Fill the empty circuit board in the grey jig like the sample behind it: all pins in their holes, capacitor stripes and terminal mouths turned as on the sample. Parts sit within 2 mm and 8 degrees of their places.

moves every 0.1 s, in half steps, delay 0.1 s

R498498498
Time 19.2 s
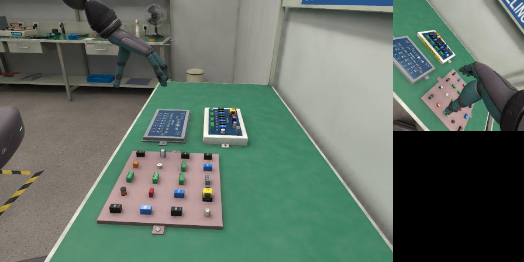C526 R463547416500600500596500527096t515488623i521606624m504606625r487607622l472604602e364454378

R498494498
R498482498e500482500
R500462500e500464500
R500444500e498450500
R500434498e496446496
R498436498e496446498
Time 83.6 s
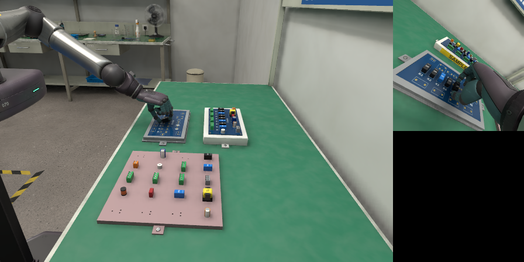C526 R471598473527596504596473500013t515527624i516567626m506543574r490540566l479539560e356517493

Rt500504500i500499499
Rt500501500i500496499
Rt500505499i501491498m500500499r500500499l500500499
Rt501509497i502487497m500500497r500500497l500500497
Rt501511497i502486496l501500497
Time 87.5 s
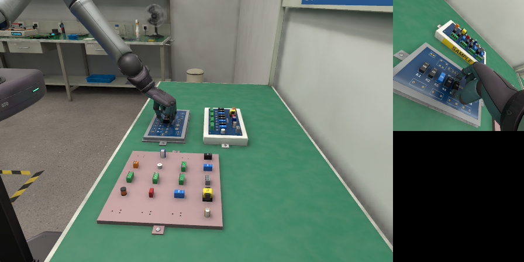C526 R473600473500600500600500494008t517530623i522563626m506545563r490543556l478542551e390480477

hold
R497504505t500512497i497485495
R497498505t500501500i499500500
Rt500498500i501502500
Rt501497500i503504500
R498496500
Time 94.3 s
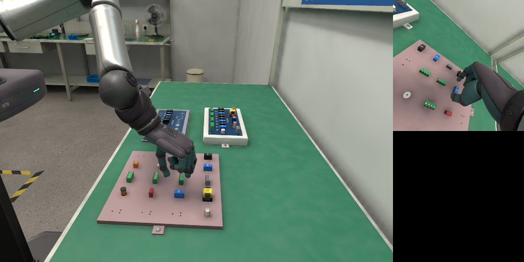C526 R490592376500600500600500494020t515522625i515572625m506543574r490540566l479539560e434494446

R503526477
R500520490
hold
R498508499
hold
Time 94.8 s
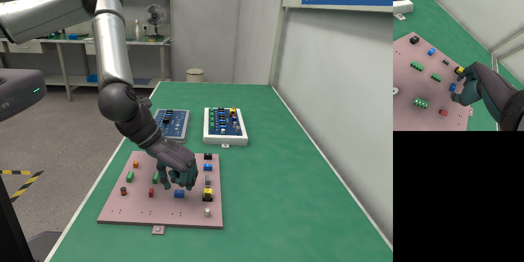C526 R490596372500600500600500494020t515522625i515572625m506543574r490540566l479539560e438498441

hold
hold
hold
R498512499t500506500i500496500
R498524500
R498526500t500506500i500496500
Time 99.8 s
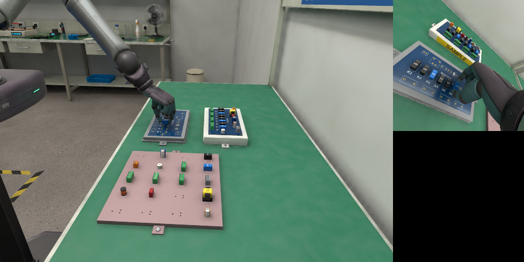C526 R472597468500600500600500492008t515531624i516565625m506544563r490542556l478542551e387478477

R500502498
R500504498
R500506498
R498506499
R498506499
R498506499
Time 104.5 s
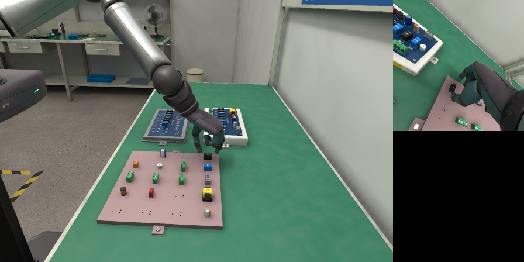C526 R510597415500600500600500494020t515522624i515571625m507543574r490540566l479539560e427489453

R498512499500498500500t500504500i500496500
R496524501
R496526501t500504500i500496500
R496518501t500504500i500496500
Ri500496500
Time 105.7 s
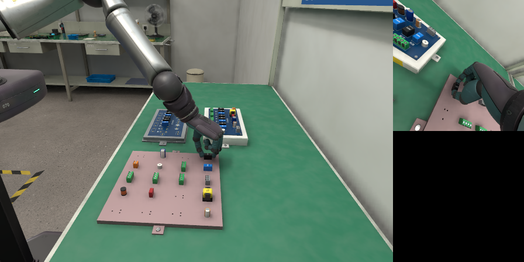C526 R510601415500600500600500495009t515529624i516564625m507543572r490540564l479539557e428492453

R498498499m500500497r500500497
R498486499m500500497r500500497l500500498
R496470501m500500497r500500497l500500498
R488450511
R474440527m500500497r500501497l500501498
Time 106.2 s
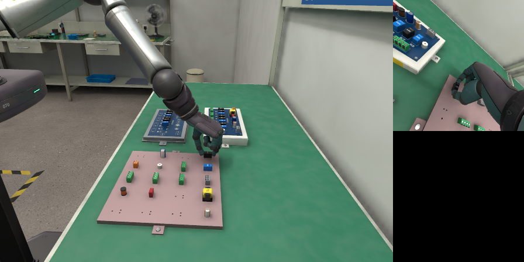C526 R510598415500600500600500495009t515529624i515564625m507544567r490540559l479539554e428490453

R452446555
R429462581
R413480601500502500500m500501498r499501499l500501499
R405492611
R402498614
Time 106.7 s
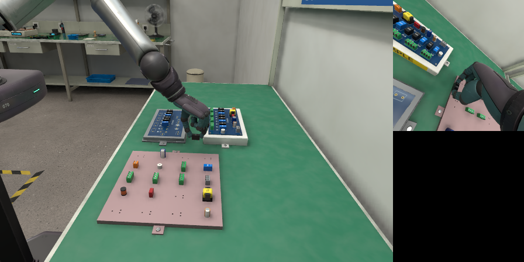C526 R499590429500600500600500494009t515529624i515564625m507544564r490541557l478541552e417480459

R400498615r500502499l500501499
R402500612
R404500612500502500500
R411506600
R424512586
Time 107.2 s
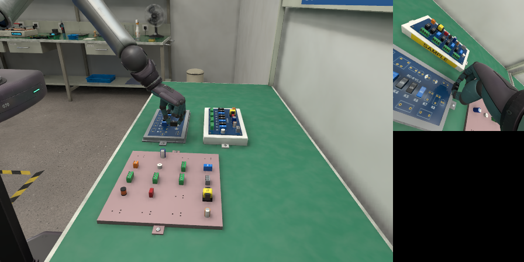C526 R480590452500600500600500493010t515529624i515564625m507545563r490543556l478542551e397475470

R448524558
R471534532
R486534512
R495526503
R498516499
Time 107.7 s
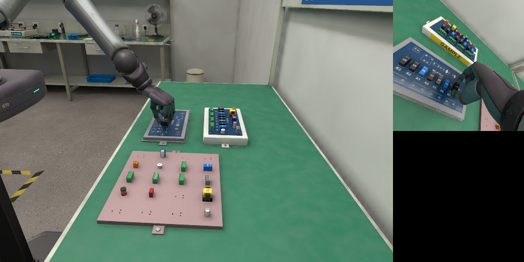C526 R472595461500600500600500493010t515529624i515564625m507545563r490543556l478542551e387478477

hold
hold
hold
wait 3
Rt500510498
hold
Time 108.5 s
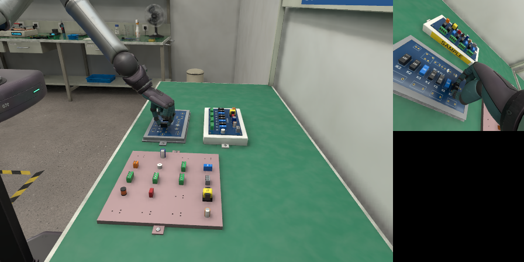C526 R472597461500600500600500493010t515529624i515564625m507545563r490543556l478542551e387481479

hold
R500502498
R500504498500498500500
R500506498
R498506500
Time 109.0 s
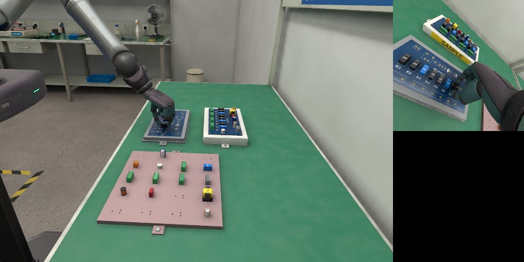C526 R472598461500600500600500493010t515529624i515563625m507545563r490543556l478542551e387482479

R498506500
R498508499
R498508499
hold
hold
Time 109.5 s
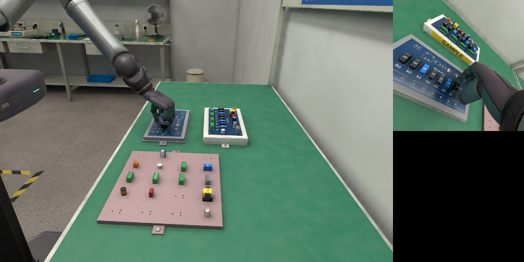C526 R472598461500600500600500494010t514529624i515563625m507545563r490543556l478542551e387483480

hold
R498498500
R498494500
hold
hold
R500498498
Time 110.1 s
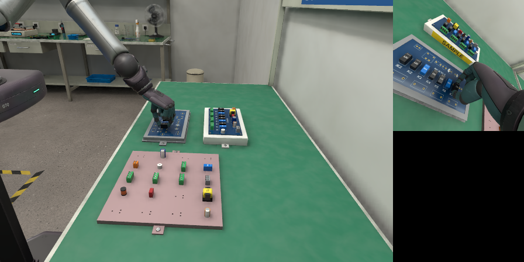C526 R472598462500600500600500494010t514529624i515563625m507545563r490543556l478542551e387482479

R500500498
R498504499
R498506499
R498506499
hold
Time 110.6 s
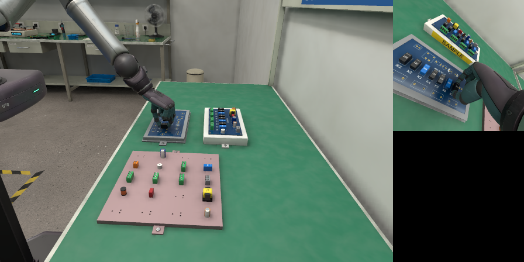C526 R472598462500600500600500494010t514529624i515563625m507545563r490543556l478542551e387483480

hold
hold
hold
R498506499t503518495i503484495r500500501l501499501
R498512499t503524491i504477491
R498516499t503525491
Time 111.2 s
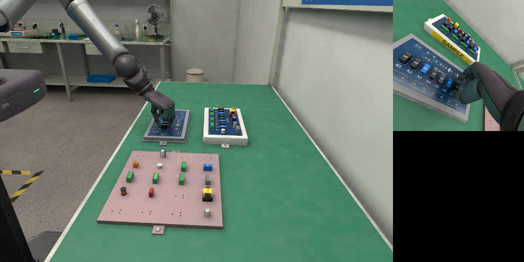C526 R472599462500600500600500494009t514529624i515563625m507545563r490543556l478542551e387483480

R498516499t503525491i504476491r500500499
Rl500501499
hold
hold
R500506498t503518494i503481493
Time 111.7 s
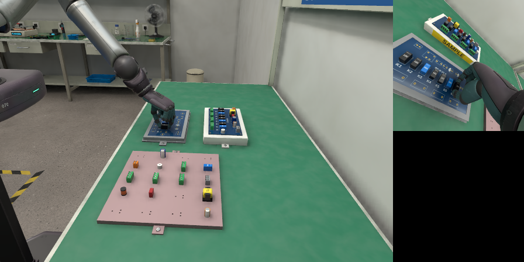C526 R472600462501600500600499494008t514531623i515563625m507545563r490543556l478542551e387485481

R500500498t501506498i501493498
R500498498t500499500i500501500
R498496499t500497500i500503500
R498486499t500496500i500505500
R499472496t501493500i500507500m500499505r500498504l500500503
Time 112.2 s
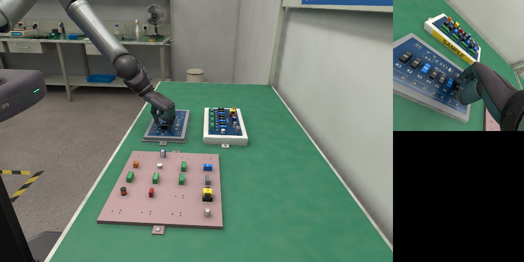C526 R472599462500600499600500494012t514528624i515566625m507545563r490543556l478542551e387484480

R506456484m500500506r500499504l500499504
R515450468t501497501i500503500m500500506r500498507l501497506e523442457
R533458441m499500506l500498503e538462462
R547474415m499499505r500500503l500500502e555490470
R561488395m500500502r500500502l500500502e569516477
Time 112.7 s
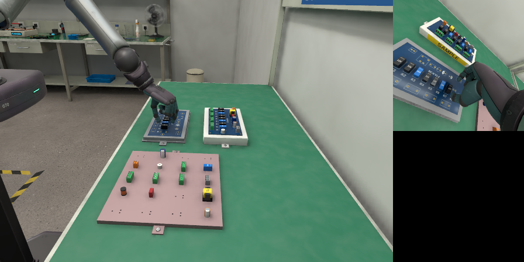C526 R474592458500600500600500494021t515522624i515572625m507544570r490540563l478540556e390476475

R568494383i500499500m500500502r500500502e581528476
R573496375e587532469
R572496373r500500502l501500501e591532459
R572498373
R572498373
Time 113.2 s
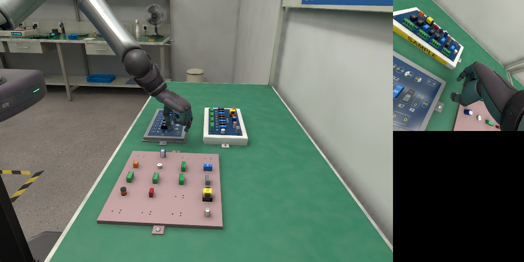C526 R489591433500600500600500494020t515522625i515572625m506543574r490540566l479540559e409481467

R572498373l500499501
R571498378502498500500
R565500386
R558502398
R542514420
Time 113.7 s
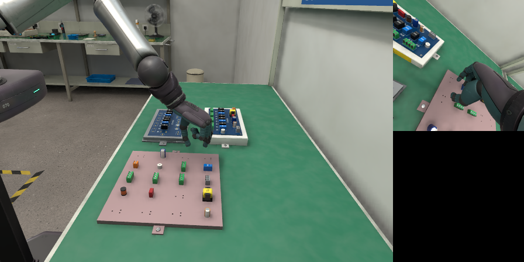C526 R503591412500600500600500494020t515522625i515572625m506543574r490540566l479539560e423486456

R530524443
R517528467
R508524484
R502516493
R499512496
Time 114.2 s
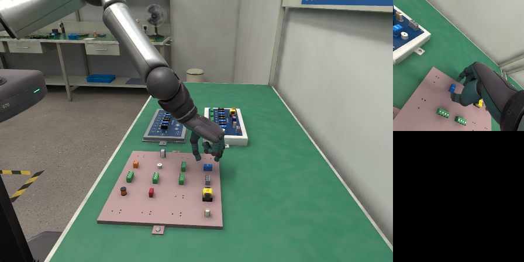C526 R509595401500600500600500495020t515522625i515572625m506543574r490540566l479539560e431491449

hold
hold
hold
hold
R498512499t500505500i500496500
R496524499
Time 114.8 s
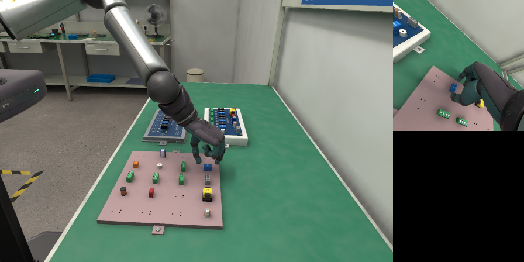C526 R509597401500600500600500495020t515522625i515572625m506543574r490540566l479539560e432492449

R498526499t500505500i500495500e508530506
R498518499t500505500i500495500e504522507
Rt500505500i500495500e501514506
Rt500504500i500495500
R498502499t500502499i500497499r500500499
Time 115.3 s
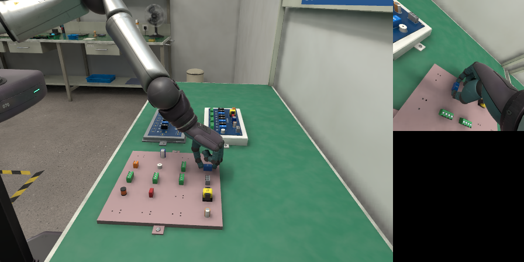C526 R509600401500600500600500495010t515529625i515566626m506543574r490540566l479539560e433496449

Rt501506498i501493498m500500498r500500498l500501498
Rt501511497i502489497m500500497r500500497l501500497
Rt501511497m500500497r500500497l501501497
Rt501512497i501489497m500500497r500500497l501501497
Rm500500497r500500497
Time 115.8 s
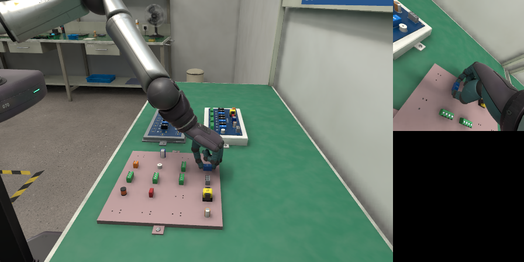C526 R509601401500600500600500495009t515530624i516564625m506543572r490540563l479539557e433496450

R498498499m500500497r500500497l500500498
R498486499m500500497r500500497l500500498
R496472501
R490454511t501511497m500500497r500501497l500501498
R479442526
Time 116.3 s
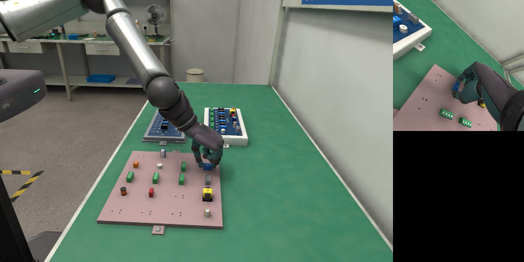C526 R509599401500600500600500495009t515530624i515564625m506544567r490540559l479540553e432494450

R461446553m500500497l500501498
R443460580m500501498r499501499
R427478600
R420490612
R417496617500500500500m500501499r500501499
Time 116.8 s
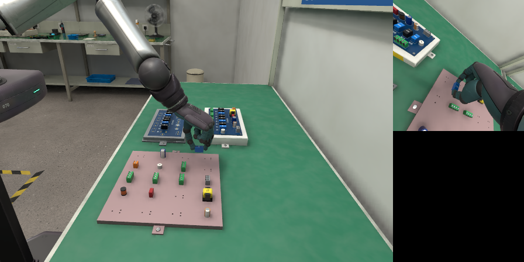C526 R502591412500600500600500494009t515530624i515564625m506544563r490542557l478541551e422485457

R415498617
R413500618
R413500618
R415500615
R420500610
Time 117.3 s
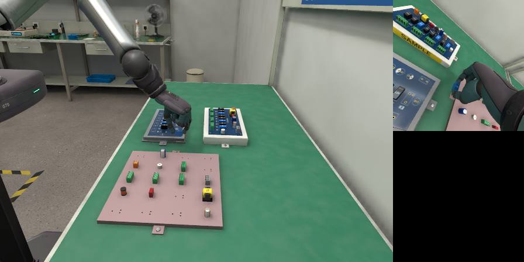C526 R485590435501600500600499494010t515530624i515564625m506545563r490543556l478541551e403479470

R429506597500500500500
R441516580
R461528553
R478534528
R492530508
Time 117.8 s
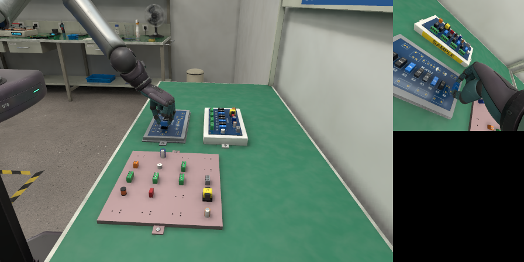C526 R472592454501600500600499494010t515530624i515564625m506545563r490543556l478541551e388478477

R496522501
R498514499
hold
hold
hold
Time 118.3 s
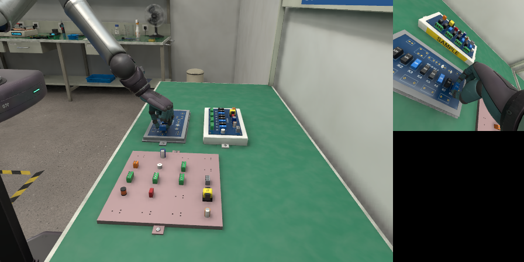C526 R471597455500600500600500494010t515530624i515564625m506545563r490543556l478541551e387483480

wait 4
R500502500
R502502500
R502504500
R501506498
R500508498
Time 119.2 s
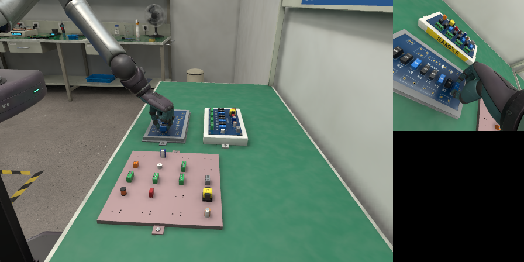C526 R472598456500600500600500494010t515530624i515564625m506545563r490543556l478541551e387484480

R498508499
hold
hold
hold
hold
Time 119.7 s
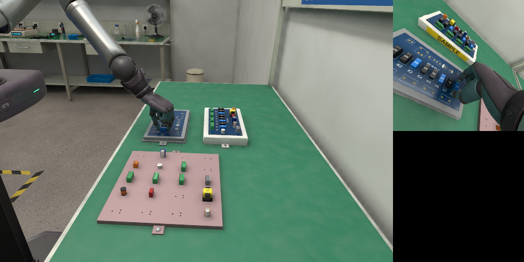C526 R472599456501600500600499494010t515530624i515564625m506545563r490543556l478541551e387485481

R498508499t501518494i503483494m500499501
R498514499t502524491i504477491
R498518499t502525491i504476491
R498518499i504478492
Rm500501499
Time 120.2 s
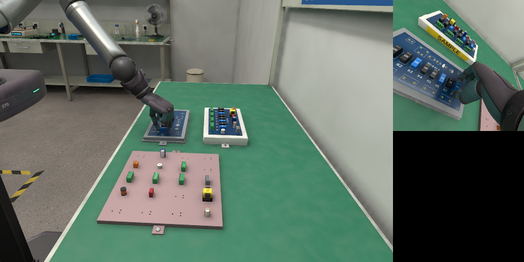C526 R472599456501600500600499494009t515530624i515563624m507544563r490543556l478541551e387487482

hold
hold
R498506499t502519494i502483494
R498500499t501507498i501494498
R498498499t500499500i500501500
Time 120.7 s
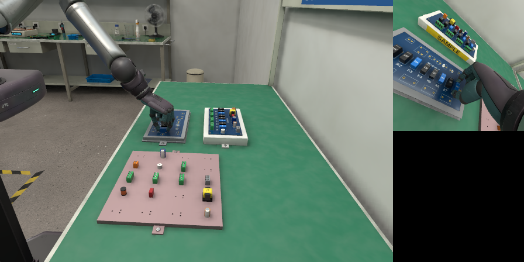C526 R472600456501600500600499494009t515530624i516563625m507545562r490543556l478541551e387487482

R498496499t500497500i500503500
R498486499t500496500i500503500
R498474500
R494464518t500497500m500499502r500500501l500500501
R490462537i500501500m500499505r500500503l500499503
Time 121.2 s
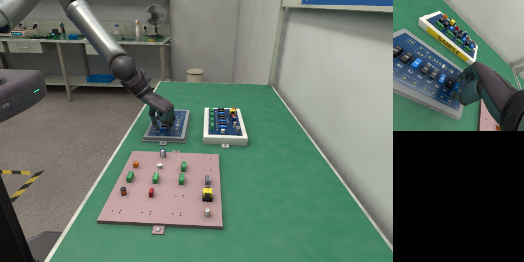C526 R472598456500600500600500494015t514526624i516567625m507545562r490543556l478541551e387485481

R487470565t501499500i500502500m500499506r500499503
R484482580i500502501m500500506r500498506l501498505
R486492577m500500506r500498505l500500504
R487500567m500500505r500500504l500500503
R490506546i499500500m500499503r500500502l500500502
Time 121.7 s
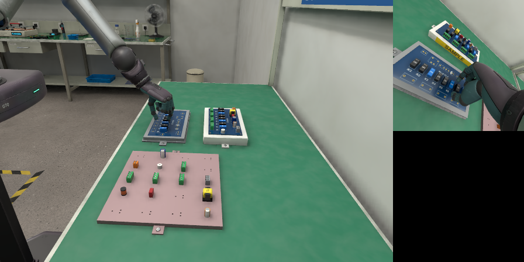C526 R470593467500600500600500494017t515524624i516569625m507544571r490541563l478539556e386474475

R494510526m500500502r500500502
R497510511
R499508502l501500501
R498506500r500500501
R498506499
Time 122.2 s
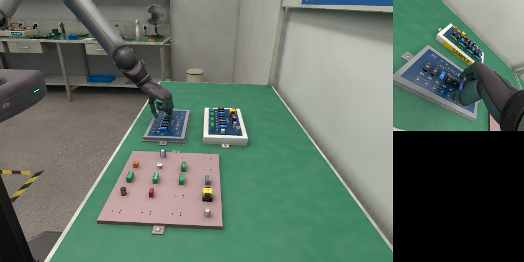C526 R469595474500600500600500494017t515524624i515570625m507544574r490541565l478539559e387474474

R498506499
R498508499
R498510499
Ri500501500
R495510497
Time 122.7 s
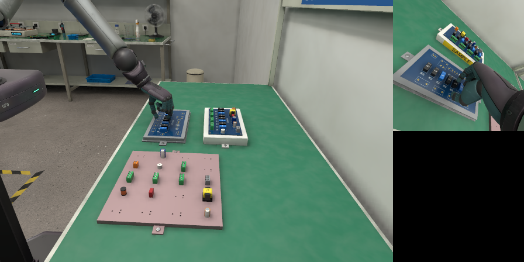C526 R469596474501600500600499494017t515524624i515569625m507544574r490541566l479539559e386475476

hold
hold
hold
R497512497i500501501
R497514497
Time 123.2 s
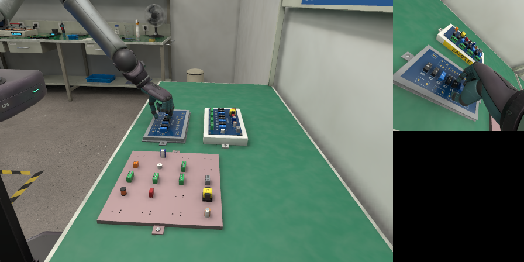C526 R469596474502600500600499494017t515524624i515570625m507544574r490541566l479539559e385476477

R497516497
R495516497
hold
hold
hold
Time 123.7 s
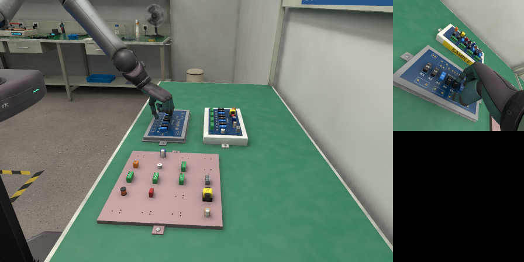C526 R469596474502600500600498494017t515524624i515569625m507544574r490541566l479539559e385477478

R493506498i500502501
R493498498
R495494497
R495490495
R490492494
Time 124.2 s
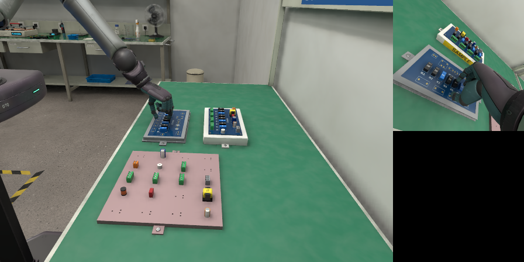C526 R469596474501600500600499494018t515524624i515571626m507544574r490541566l479539559e385476476

R484492494i500499499
R485498496i500498499
R491504496
R495510495
R497514497
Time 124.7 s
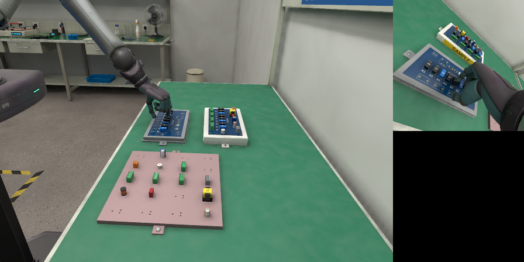C526 R467595473500600500600500494018t515524624i515570625m507544574r490541566l479539559e384475476

R498516499
R498516499
R496518499
R496516499i500502501
Ri500503501
